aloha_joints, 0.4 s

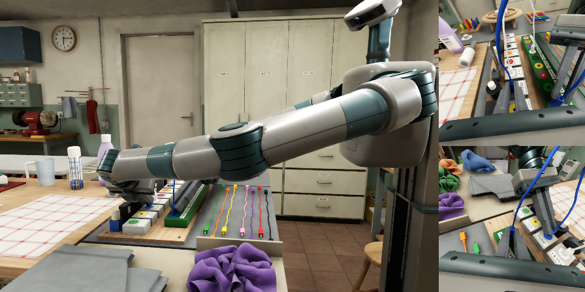R joints 68 18 -87 99 -140 45 37, 657 157 66, 44 65 -62, 83 -56 1, 12. L joints 74 30 -84 54 -48 64 -82, 767 122 67, 2 -78 -62, -100 -3 -1, 12. Torso joints 732. Base. Camera 405 964 387, 14 -98 -16, -99 -15 0
[1.292, 0.530, -1.466, 0.948, -0.846, 1.112, -1.429, 0.09, 1.193, 0.308, -1.522, 1.732, -2.436, 0.777, 0.649, 0.09, 0.732, 0.000, 0.000, 0.000]

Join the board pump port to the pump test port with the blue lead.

[1.278, 0.503, -1.476, 0.899, -0.858, 1.121, -1.445, 0.00, 1.198, 0.296, -1.557, 1.698, -2.413, 0.763, 0.642, 0.00, 0.730, 0.000, 0.000, 0.000]
